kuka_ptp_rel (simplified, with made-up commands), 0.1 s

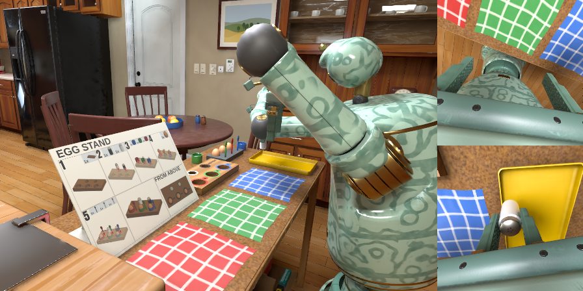R joints 96 -10 70 100 42 141 38, 469 -487 910, 0 0 -100, 0 -100 0, 31. L joints 148 17 -92 112 164 -103 125, 348 13 1063, 0 0 -100, 0 -100 0, 110. Torso joints 193. Base. Camera 228 841 1252, 32 -91 -28, -94 -34 4

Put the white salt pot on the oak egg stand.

R: PTP_REL {A1 -0.10, A2 0.10, A3 -0.01, A4 -0.24, A5 0.10, A6 0.05, A7 0.13}
R: GRIP(26.4)
L: PTP_REL {A1 -0.10, A2 -0.10, A3 -0.07, A4 -0.19, A5 -0.04, A6 -0.05, A7 -0.08}
SET_base({forward -1.3, left -9.5, turn_left 3.49})
